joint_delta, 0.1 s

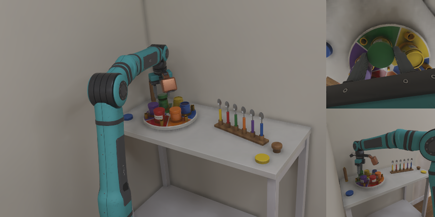R joints 22 7 92 3 77 144, 706 -243 958, 9 2 -100, 23 -97 0, 53. Base. Camera -1040 -204 1690, 91 -2 -42, -7 -99 -11

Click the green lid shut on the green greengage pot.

R503496510501494497489 B500500500
